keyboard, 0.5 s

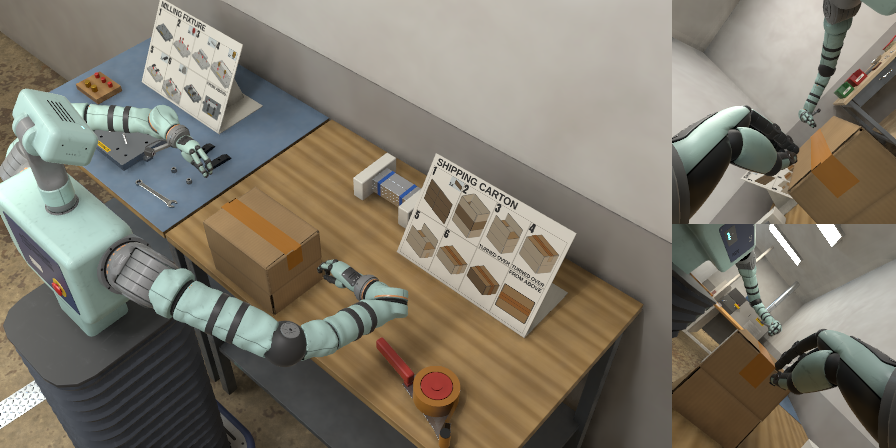R -94 1448 1186, -50 71 50, -50 -71 50, 0, tips 14 38 104, 17 58 105, 3 42 105. L -409 1395 1503, 50 71 -50, -50 70 51, 0, tips 12 -36 103, 19 -42 105, 3 -42 104. Base. Camera 1643, -4 73 68, 100 5 0

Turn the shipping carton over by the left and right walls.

R> d1 f1 s1 index 0 -7 0 L> d1 s1 B 1 12 0.0
